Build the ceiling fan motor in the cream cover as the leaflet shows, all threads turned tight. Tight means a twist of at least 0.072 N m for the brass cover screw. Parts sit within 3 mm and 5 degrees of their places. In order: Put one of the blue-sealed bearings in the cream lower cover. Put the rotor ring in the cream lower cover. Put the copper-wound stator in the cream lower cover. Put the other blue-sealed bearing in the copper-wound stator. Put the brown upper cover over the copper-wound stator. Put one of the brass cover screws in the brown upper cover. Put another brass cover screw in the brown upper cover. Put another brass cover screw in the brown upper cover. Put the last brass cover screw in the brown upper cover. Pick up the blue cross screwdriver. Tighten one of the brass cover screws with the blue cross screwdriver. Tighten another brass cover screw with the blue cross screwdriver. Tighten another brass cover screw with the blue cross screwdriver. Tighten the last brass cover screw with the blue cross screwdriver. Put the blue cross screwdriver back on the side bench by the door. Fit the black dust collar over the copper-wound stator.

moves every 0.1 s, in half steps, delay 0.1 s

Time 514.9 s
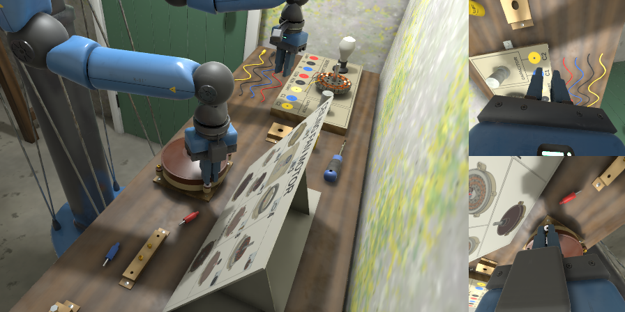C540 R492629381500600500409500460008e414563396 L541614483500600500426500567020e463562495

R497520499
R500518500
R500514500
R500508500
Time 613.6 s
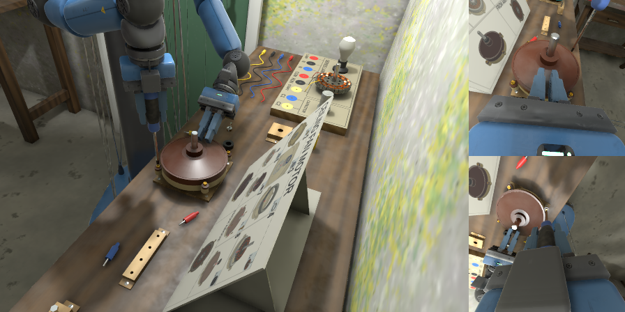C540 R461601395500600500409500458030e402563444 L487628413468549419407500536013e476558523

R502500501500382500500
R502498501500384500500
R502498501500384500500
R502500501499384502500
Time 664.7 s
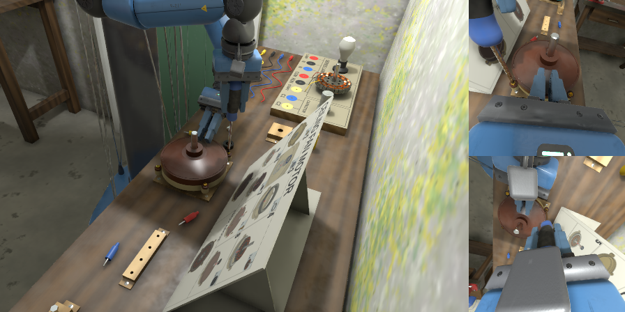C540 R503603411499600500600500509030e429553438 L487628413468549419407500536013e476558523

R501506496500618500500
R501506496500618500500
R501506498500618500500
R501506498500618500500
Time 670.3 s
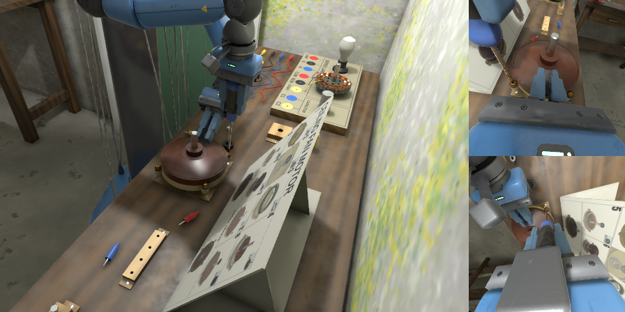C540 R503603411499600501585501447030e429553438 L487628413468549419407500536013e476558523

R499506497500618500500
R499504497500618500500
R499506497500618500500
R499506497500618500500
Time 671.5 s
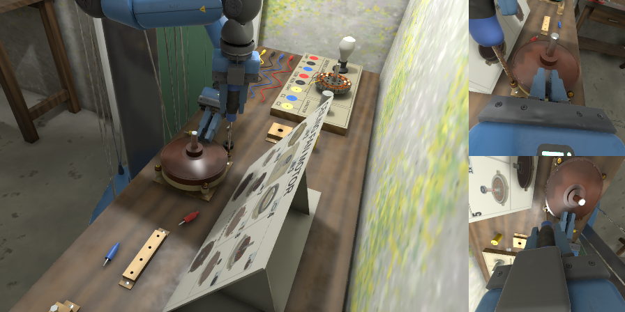C540 R502603411500600500400500508030e429554438 L487628413468549419407500536013e476559523

R500506500500618500500
R500506500500618500500
R500506500500618500500
R500504500500610500500
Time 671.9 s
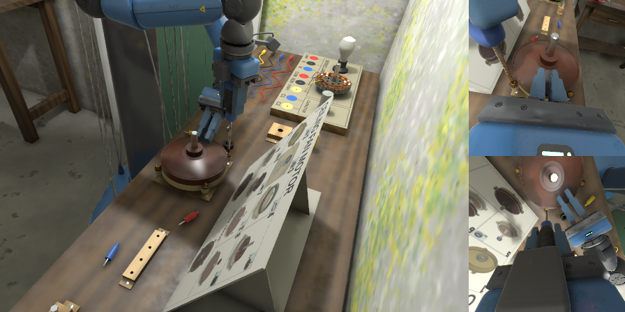C540 R502603411500600501444499583030e429554438 L487628413468549419407500536013e476559523

R500496500500568500500
R500490500500516500500
R501490498500456500500
R501494498500408500500
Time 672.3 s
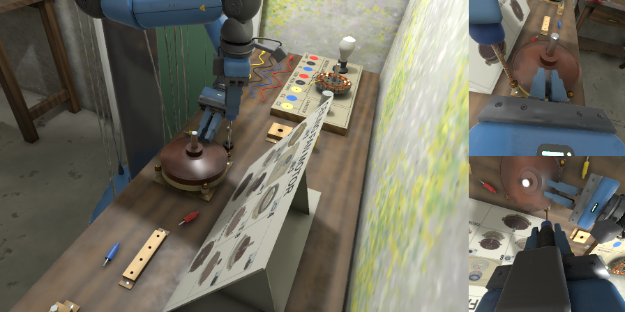C540 R502602411500600501490499599030e429554439 L487628413468549419407500536013e476559523

R499498497500388500500
R499500496501384498500
R501500496501384498500
R501500498500384500500
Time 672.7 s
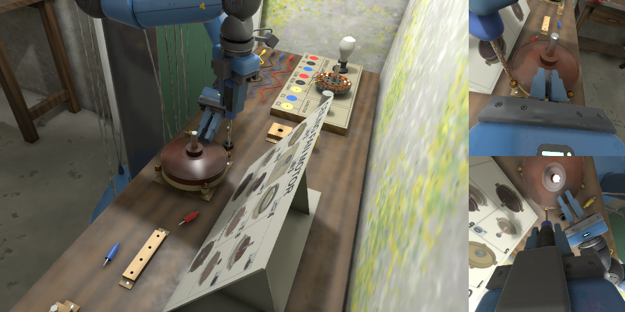C540 R502601411500600501423500564030e428554438 L487628413468549419407500536013e476558523

R501500498500384500500
R501500498500384500500
R503500497500384500500
R503500499500384500500
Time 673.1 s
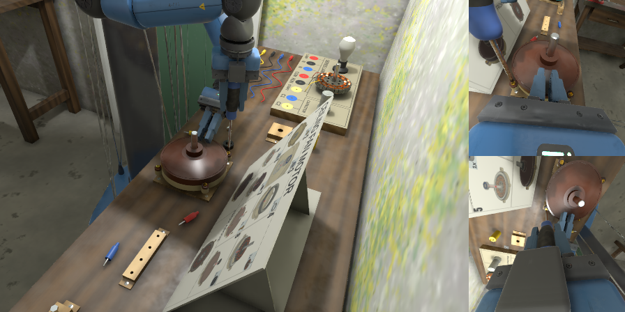C540 R502601410500600501402500481030e429554438 L487628413468549419407500536013e476558523

R503500499500384500500
R503500499500384500500
R503500499501382498500
R502500501501382498500
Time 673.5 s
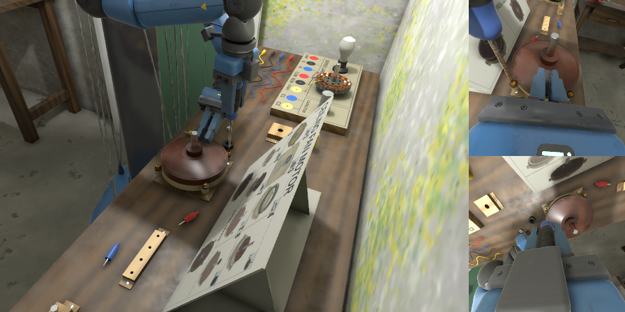C540 R503601410500600501453500412030e429553438 L487628413468549419407500536013e476558523

R500500500498384499500
R500498500498384499500
R500500500500384500500
R502500501500384500500
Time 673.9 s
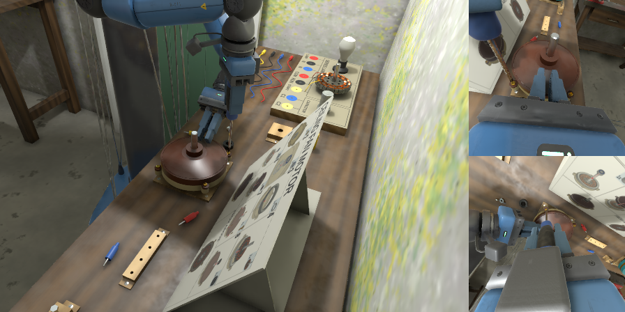C540 R503601411500600500539500408030e429554438 L487628413468549419407500536013e476558523

R502500501500382500500
R499500502500382500500
R499500502500384500500
R500500500500392500500
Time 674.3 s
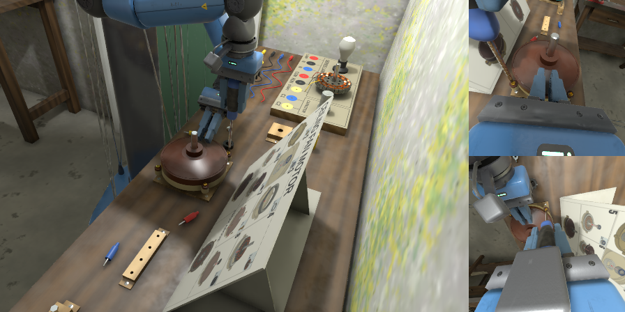C540 R503601411500600500596500473030e429554438 L487628413468549419407500536013e476558523

R500498500500434500500
R498498499501476498500
hold
R501500498
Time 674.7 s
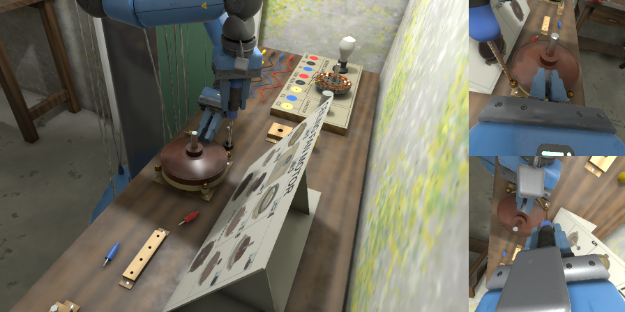C540 R503601411500600500597500524030e429554439 L487628413468549419407500536013e476558523

R501502498
R501508496
R501514496499508502500
R501510498499550502500
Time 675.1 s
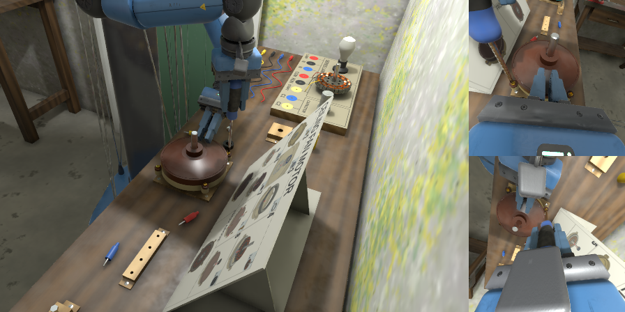C540 R503602411500600501597499524030e429554439 L487628413468549419407500536013e476558523

R501506498498594499500
R501506498498612499500
R501506498500616500500
R501506496500618500500
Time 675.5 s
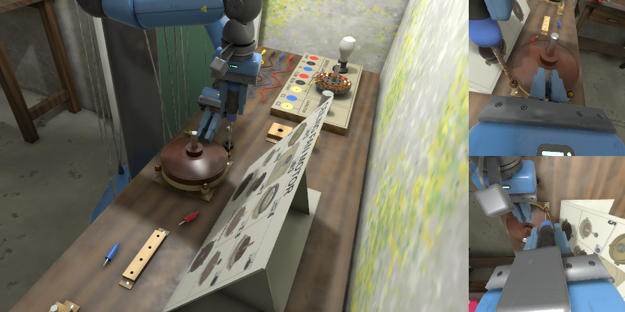C540 R503603411499600500594501467030e429553438 L487628413468549419407500536013e476558523

R501506496500618500500
R501506498498618499500
R499506497498618499500
R499506497501618498500
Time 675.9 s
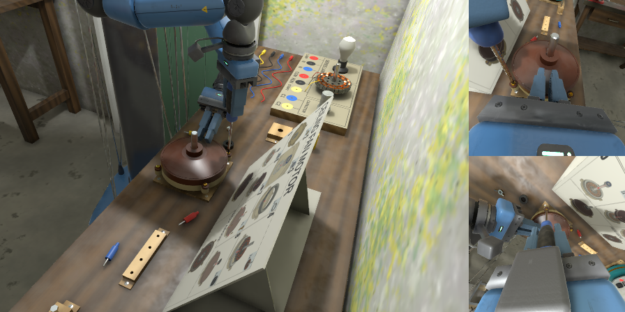C540 R503603411499600501534501406030e430553438 L487628413468549419407500536013e476559523

R499506497501618498500
R499506497500618500500
R499506497500618500500
R499506497500618500500
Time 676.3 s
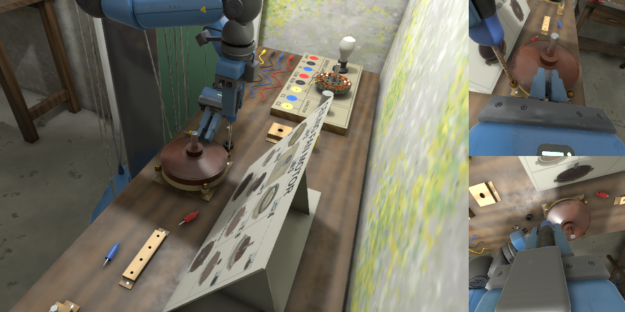C540 R503603410500600501448501414030e429554438 L487628413468549419407500536013e476559523

R498506499498618499500
R498506499498618499500
R498506499500618500500
R500506500500618500500
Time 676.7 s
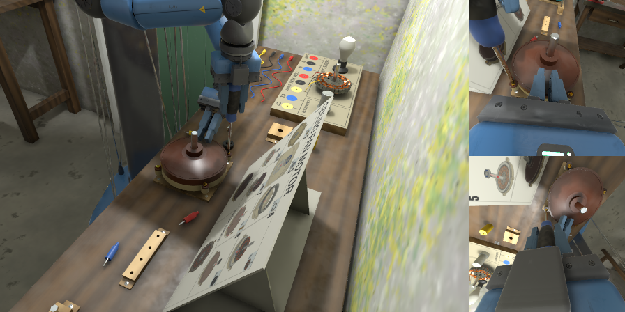C540 R502603411500600501401500486030e429554438 L487628413468549419407500536013e476559523

R500506500500618500500
R500506500500618500500
R500506500500618500500
R500506500500618500500
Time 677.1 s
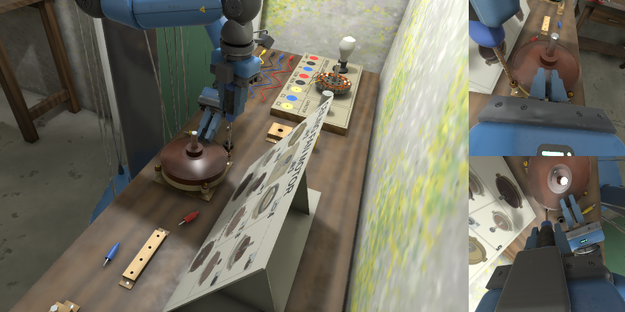C540 R502603411500600501427499568030e429554438 L487628413468549419407500536013e476559523

R500504500500610500500
R500496500500568500500
R500490500500516500500
R500490500500458500500
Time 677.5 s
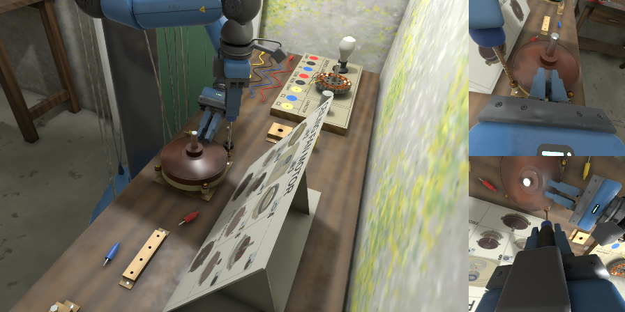C540 R502603411500600501491499600030e428554439 L487628413468549419407500536013e476559523

R501496498500414500500
R501498498500396500500
R499500497500392500500
R499500496501392498500
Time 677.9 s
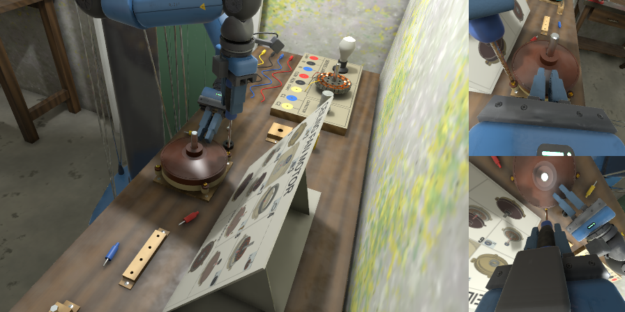C540 R502602411500600500442499582030e429554439 L487628413468549419407500536013e476559523

R501500496501392498500
R501500498500392500500
R501500498500390500500
R503500499500392500500
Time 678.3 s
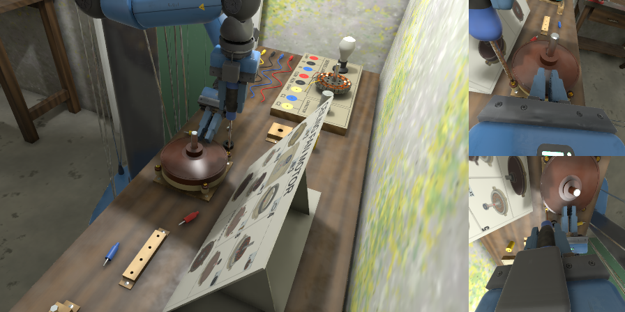C540 R502602411500600501401500512030e429554438 L487628413468549419407500536013e476558523

R503500499500392500500
R501500498500392500500
R501498498500392500500
R503498499500390500500
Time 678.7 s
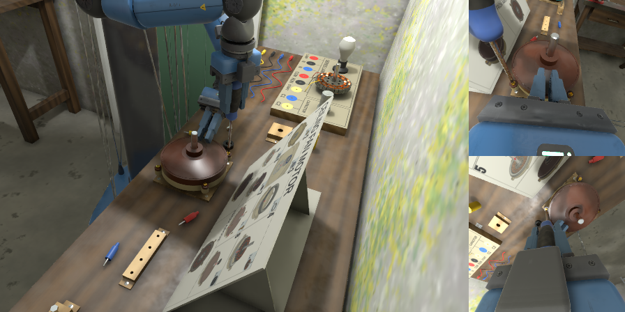C540 R503602410500600501424500435030e429554438 L487628413468549419407500536013e476558523

R503500499500390500500
R503500499501392498500
R502500501501400498500
R500500500498438499500
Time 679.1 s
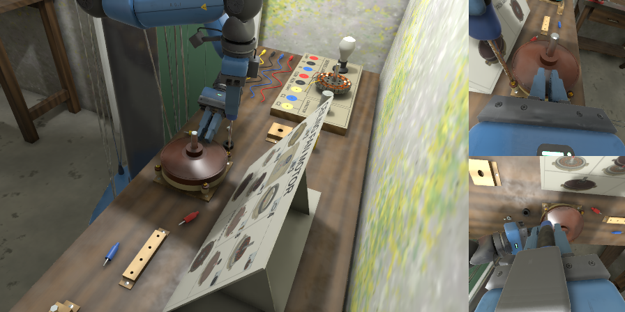C540 R503601410500600501496501400030e429553438 L487628413468549419407500536013e476558523

R500500500498478499500
R500500500500496500500
hold
hold
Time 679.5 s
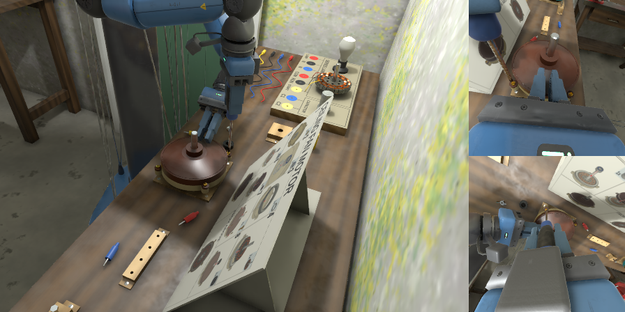C540 R503602411500600500524500403030e429554438 L487628413468549419407500536013e476558523

R498508499
R498514499500508500500
R498512499500548500500
R501506498500592500500
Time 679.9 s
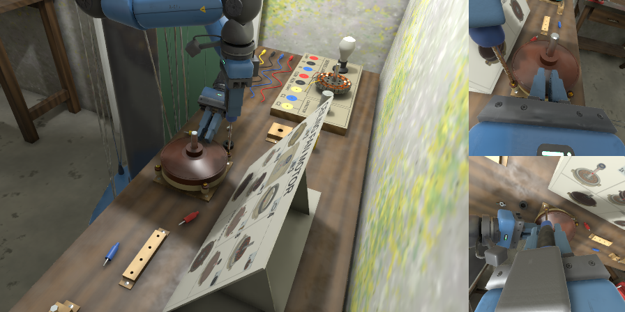C540 R503603411500600500517500401030e429554439 L487628413468549419407500536013e476558523

R501506496502614501500
R499506497500618500500
R499504497500618500500
R499504497500618500500
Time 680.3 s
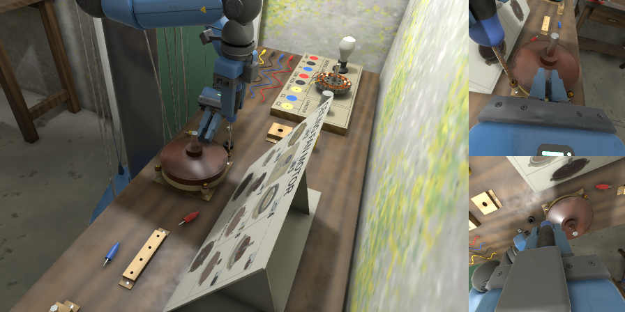C540 R503603411500600500438500422030e429554438 L487628413468549419407500536013e476558523

R498504499500618500500
R498504499500618500500
R500504500500618500500
R500504500500618500500
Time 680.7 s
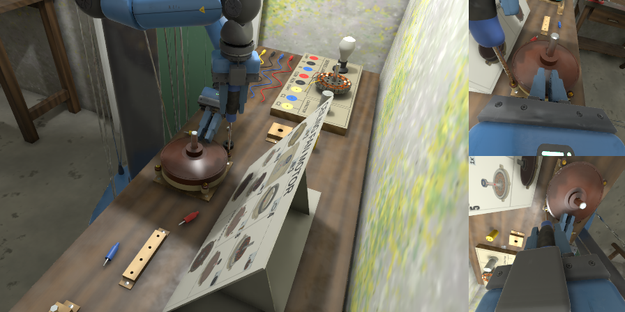C540 R502603411500600501400500499030e429554438 L487628413468549419407500536013e476559523

R500504500500618500500
R500504500500610500500
R500504500500570500500
hold
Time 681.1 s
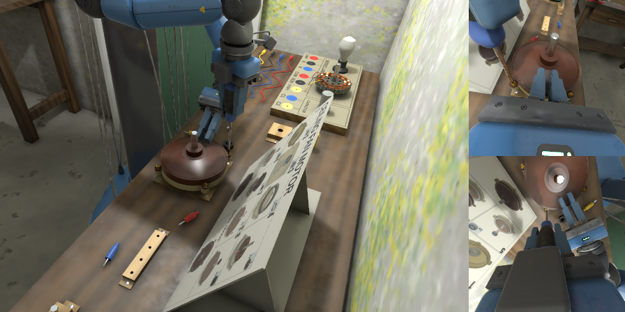C540 R502603411500600500429500571030e429554439 L487628413468549419407500536013e476559523

R501504498500508500500
hold
hold
R500502500500498500500 L502498507
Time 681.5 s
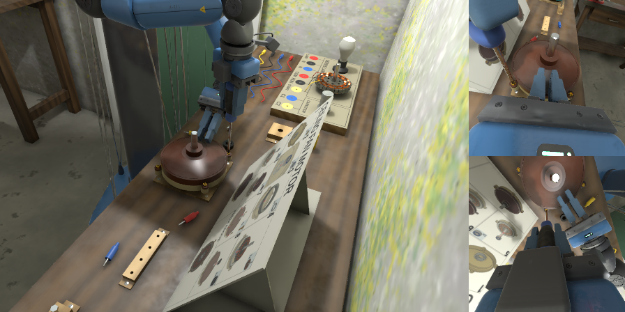C540 R503603411500600500433499574030e429554439 L487628413468549419407500536013e476559523

R498496499501492498500 L504484514502504501537
R497480497499490497500 L508458520499508502500
R492460493497486497500 L501442528495512502500
R464448475493460491500 L448444513481518512500
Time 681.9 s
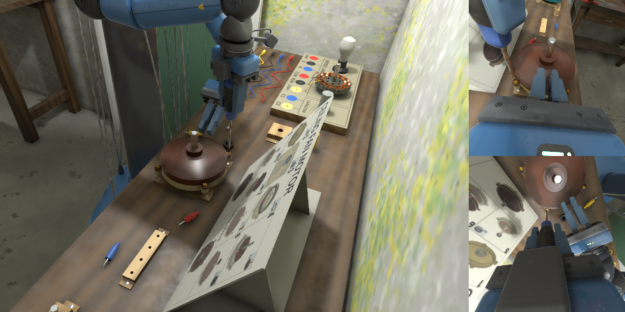C540 R502600410501600500429501570030e428554439 L488622417465549420408499540013e472558525

R432446452490430486500 L393452491467524522500
R408460442487416489500 L371454486459524526500
R398476440483414494500 L379454487460522524500
R392490447482414502500 L410468491468516518500
